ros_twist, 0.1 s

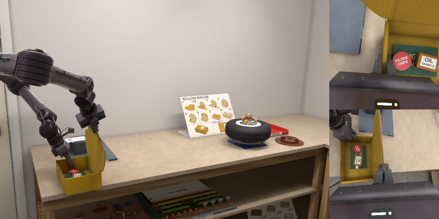R 532 -91 268, 30 53 -79, 93 0 36, 2. L 456 103 52, 47 0 -88, 0 -100 0, 9. Base. Camera 194 -1441 664, 44 87 -22, 89 -45 1

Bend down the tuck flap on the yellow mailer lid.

right_twist: {linear: {x: 0.000, y: 0.001, z: -0.013}, angular: {x: -0.03, y: -0.67, z: -0.02}}
right_gripper: {position: 0.000}
left_twist: {linear: {x: 0.000, y: 0.000, z: 0.000}, angular: {x: 0.00, y: 0.00, z: 0.00}}
left_gripper: {position: 0.005}
cmd_vel: {linear: {x: 0.000, y: 0.000}, angular: {z: 0.00}}
